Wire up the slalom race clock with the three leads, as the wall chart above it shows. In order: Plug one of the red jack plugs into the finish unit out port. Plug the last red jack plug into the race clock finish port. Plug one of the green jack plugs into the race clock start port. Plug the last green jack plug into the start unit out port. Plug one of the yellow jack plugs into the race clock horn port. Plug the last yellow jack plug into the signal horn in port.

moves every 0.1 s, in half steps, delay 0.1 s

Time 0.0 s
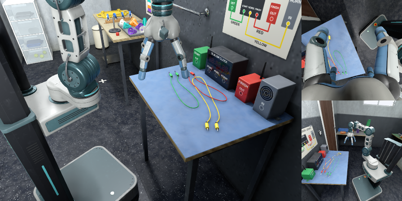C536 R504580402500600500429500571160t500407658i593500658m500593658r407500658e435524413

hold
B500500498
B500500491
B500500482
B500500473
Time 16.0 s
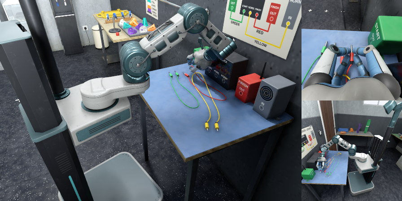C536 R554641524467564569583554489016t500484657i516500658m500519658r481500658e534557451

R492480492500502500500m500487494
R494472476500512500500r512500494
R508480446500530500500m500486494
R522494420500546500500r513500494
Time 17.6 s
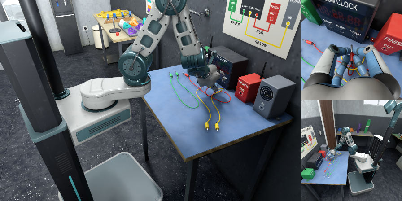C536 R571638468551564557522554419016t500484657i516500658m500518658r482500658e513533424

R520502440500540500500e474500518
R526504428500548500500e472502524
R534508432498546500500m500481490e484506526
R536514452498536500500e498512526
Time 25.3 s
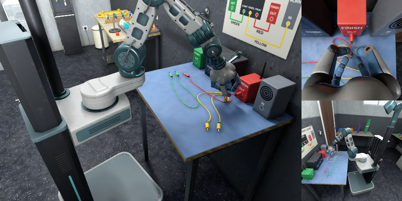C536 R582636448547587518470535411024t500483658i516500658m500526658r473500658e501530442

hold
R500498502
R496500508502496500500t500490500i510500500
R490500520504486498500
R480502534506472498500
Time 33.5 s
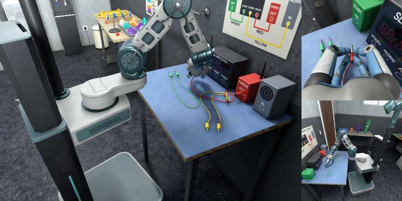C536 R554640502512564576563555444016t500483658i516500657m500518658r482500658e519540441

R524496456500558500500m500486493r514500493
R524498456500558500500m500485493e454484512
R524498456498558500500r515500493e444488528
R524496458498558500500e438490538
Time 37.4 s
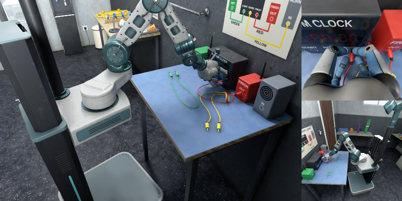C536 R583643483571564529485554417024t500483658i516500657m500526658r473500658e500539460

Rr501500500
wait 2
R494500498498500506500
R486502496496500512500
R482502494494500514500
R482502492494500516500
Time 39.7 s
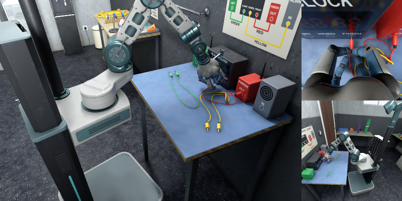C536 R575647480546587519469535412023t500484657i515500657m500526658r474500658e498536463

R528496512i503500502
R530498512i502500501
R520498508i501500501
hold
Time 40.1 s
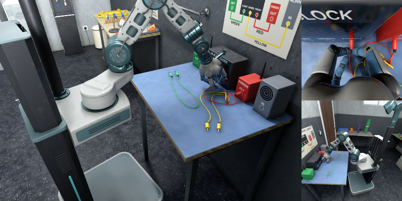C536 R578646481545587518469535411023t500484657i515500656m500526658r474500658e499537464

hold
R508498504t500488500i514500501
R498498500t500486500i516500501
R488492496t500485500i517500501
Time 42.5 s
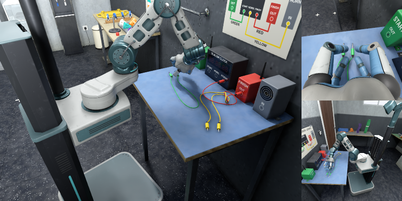C536 R532640515482564574579554472033t500474657i527500657m500526658r474500657e511542454

hold
R498510516
R496520532500498500500
R494528540
R496528536500498500500
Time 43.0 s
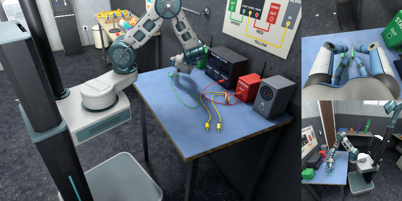C536 R532642518482564574580554473033t500474657i527500657m500526658r474500657e512544456

R496528522
R498526510
R500520502
R500514500
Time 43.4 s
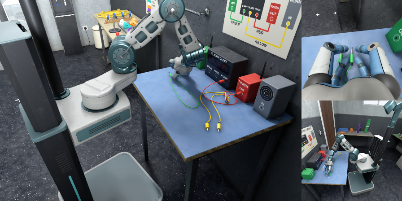C536 R531648523481564574580554474033t500474657i527500657m500526658r474500657e515549459

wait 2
Rm500501500r500500501
Rm500502500
R500502500t500504501i495500500m500495500r503500501
Rm500495500r504500500
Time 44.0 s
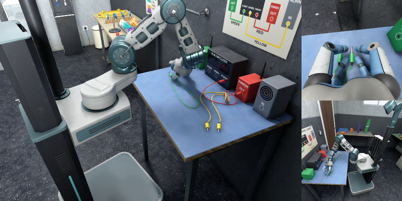C536 R531650523481564574580554473033t500474657i527500657m500525657r475500657e516550460

R500504500t500504500r505500500
R500506500t500506500i495500500m500495500r505500500
Rt500506500i495500500m500499500r502500500
R500506500t500505500r498500500
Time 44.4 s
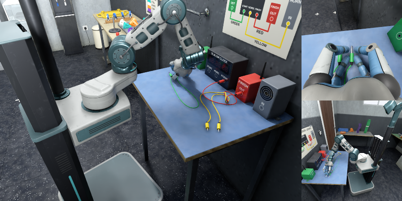C536 R531651523481564574580554474023t500479658i522500657m500520657r479500657e517550459

Rt500506500i495500500m500501500r498500500
R500508500t500506500i495500500
Rt500506500i495500500
Rt500506499i495500500
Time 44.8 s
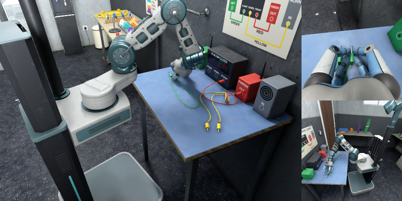C536 R531651523481564575580554474014t500487658i515500657m500520657r480500657e517550459

Rt500506499i495500500
Rt500505500i495500500
Ri494500500
Ri493500499
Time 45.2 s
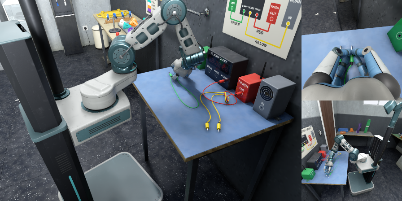C536 R531651523481564575580554474010t500491659i512500659m500520657r480500657e517550459

Rt500502498i497500498m500499500r499500500
Rt500499498i500500498r501500501
R500508500t500494499i503500498m500498501r503500501
Rt500493499i504500498m500497500
Rm500497500r503500500
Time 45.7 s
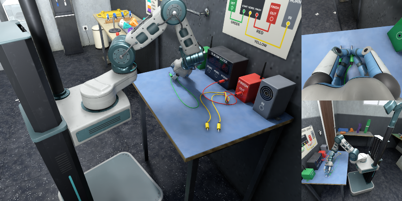C536 R531651523481564575580554474012t500488658i514500658m500519658r481500657e517550459

Rm500497500r504500500
Rm500496500
Rr505500500
R500510502m500495499
Rr505500499
R500508504m500495498r506500498
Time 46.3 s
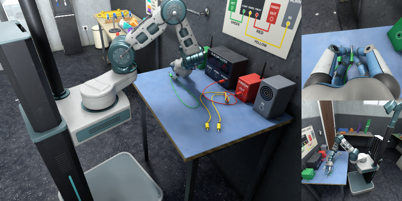C536 R531651523481564575580554474016t500483657i516500657m500519659r481500659e517550459

R500498504m500494498
R498486504m500494497
R496468502r507500497
R496458498m500492496r508500496
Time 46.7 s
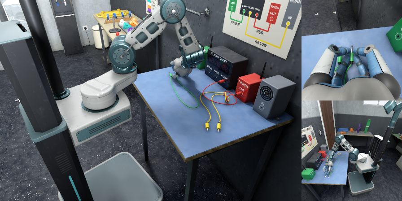C536 R531649523481564574580554473017t500483657i516500657m500519659r481500659e516549459

R496458498
R498468498m500492496r509500496
R498484498m500491496r509500496
Rm500491495r510500495
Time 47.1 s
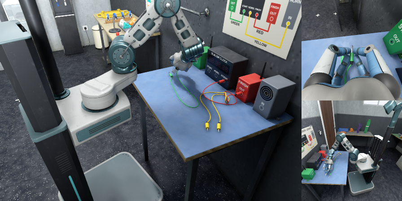C536 R530641523481564574580554473016t500483657i516500657m500519659r481500659e511544459

hold
Rm500490495
Rr511500495
R504500498500504500500
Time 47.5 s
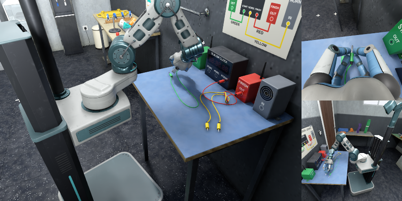C536 R530641523481564574580554473016t500483657i516500657m500519658r481500658e511543459

R508498496500514500500m500489495r511500494
R514498490500528500500r512500494
R522498484500540500500m500488495
R528498482500548500500r512500494
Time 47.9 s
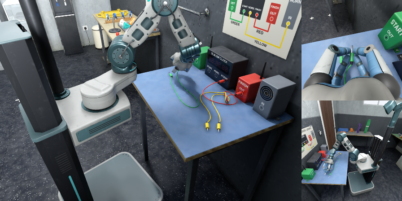C536 R534641521495564577573554459016t500483657i516500657m500519658r482500658e507541457

R530496482500554500500m500488494
R530496482500556500500m500487494r513500494
R530496482500556500500
R532498482500558500500m500487494r513500493e440488524
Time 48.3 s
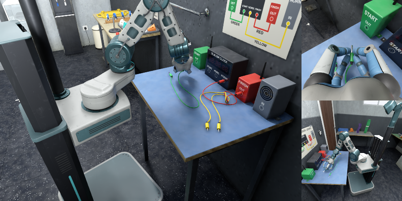C536 R541640517526564573551555434016t500483657i516500657m500518658r482500658e499537458

R532498482498558500500r514500493e426492536
R530496484498558498500m500486493e424494542
R532496482498558498500e436492544
R534498482498558500500r515500493e440490550
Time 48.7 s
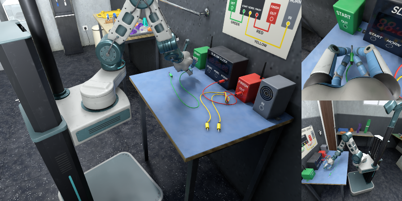C536 R549640512553564555519555418016t500483658i516500657m500518658r482500658e486535466

R534496484498556500500m500485493
R534498490498550498500
R538504496498542498500
R538512504500528498500m500484493r516500493
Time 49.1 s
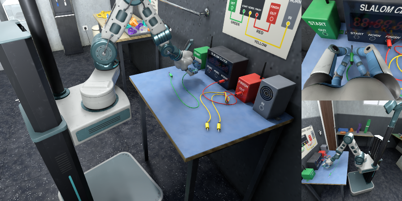C536 R556640509568564535492554417016t500483658i516500657m500518658r482500658e479535473

R536516510500514498500r516500492
R526516510498504500500m500484492
R512510506r517500492
hold
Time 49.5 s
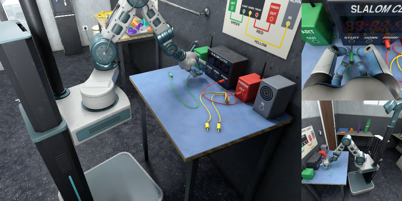C536 R562643510571564529484554418016t500483658i516500657m500518658r482500658e481538479

Rm500483491r517500491
Rr518500491
R506500502
R518500506
R524500508r518500490
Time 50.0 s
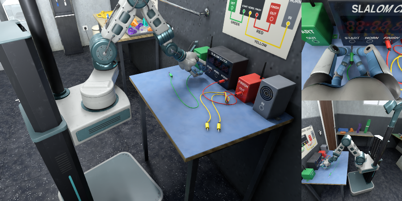C536 R563643511571564529484554417015t500483658i516500657m500518658r482500658e482539480

R520500506
R514500506500498500500m500482490r519500490
R512498506
R512500504r519500490
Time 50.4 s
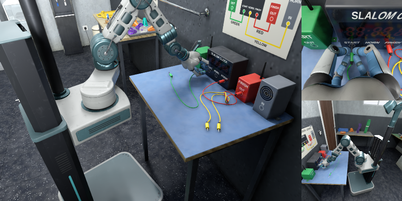C536 R567643512571564529485554417015t500483658i516500657m500518658r482500658e484540480

R512500504
R514500506
R516498506r520500489
R516498506m500481489
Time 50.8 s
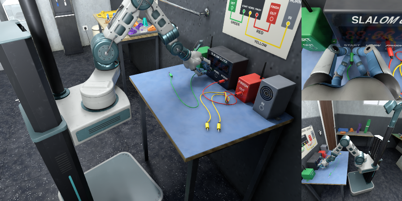C536 R569643513570565529485554417015t500483658i516500657m500518658r482500658e485541481

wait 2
Rr520500489
Rm500480490
Rm500506499r494500499
hold
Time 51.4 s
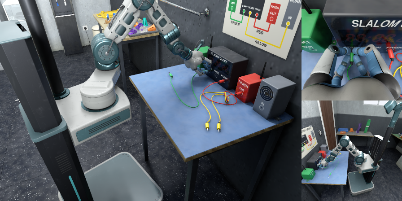C536 R570643514570565529485554417015t500483658i516500657m500518658r482500658e486541481

hold
Rm500507499r494500499
Rm500505501r495500501
Rm500502501r497500501
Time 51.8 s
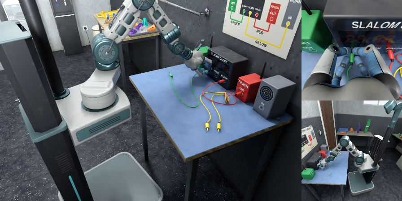C536 R571643514571564529485554417022t500484657i516500657m500525656r475500657e486541481

hold
hold
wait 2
R494502498498502506500
R488502494496502512500
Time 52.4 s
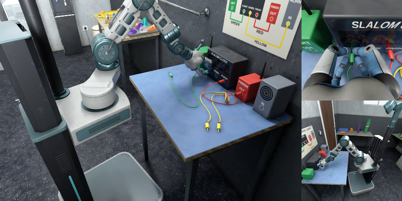C536 R571643514571564529485554417023t500484657i516500657m500526657r473500658e486541481

R482502494494500514500m500499500
R480502492492500516500
R478502492492500516500m500500501
R480502492494500516500m500501500
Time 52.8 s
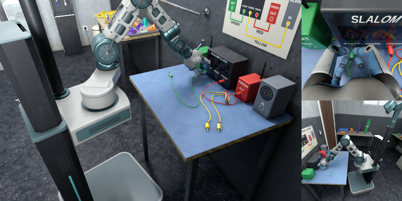C536 R567643512564572526480549415023t500484657i516500657m500526657r473500658e484539481

R480502492494500518500
R482504494494500518500
R488504494494500514500
R492506496494500510500
